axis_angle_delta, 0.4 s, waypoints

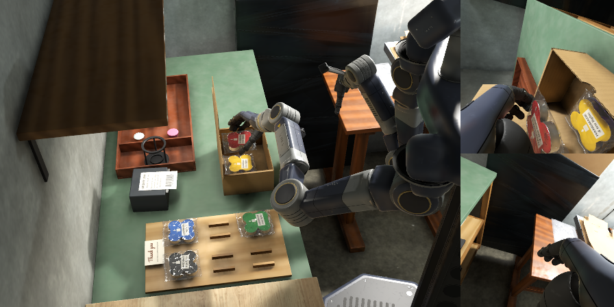R 279 -399 163, 17 0 -99, 7 -100 1, 96, tips 15 -12 123, 21 106 124, 4 106 125, -13 107 122, -28 104 102. L 561 -182 126, 58 21 -79, -34 94 0, 85, tips 15 2 124, 20 -96 125, 4 -98 125, -13 -91 122, -28 -92 108. Base. Camera 253 1030 1250, 20 -70 -69, -97 -23 -4

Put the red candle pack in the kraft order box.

right position: 0.0 0.1 0.0; rotation: -0.74 -0.67 -0.03 0.1
left position: 0.0 0.2 0.0; gripper: 7.1; thumb: 0.0 -1.4 0.1; index: 0.1 0.8 0.2; middle: -0.1 0.4 0.0; ring: 0.0 0.0 0.0; little: 0.0 0.0 0.1
base: 0.0 0.0 0.0
